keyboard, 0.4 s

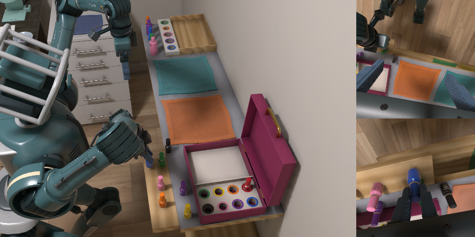R -106 1042 861, 37 93 7, -18 0 98, 16. L -177 754 1011, 0 100 0, -17 0 98, 110. Base. Camera 1910, 0 70 71, 100 1 0

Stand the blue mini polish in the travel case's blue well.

R> d13 r58 s6 x6
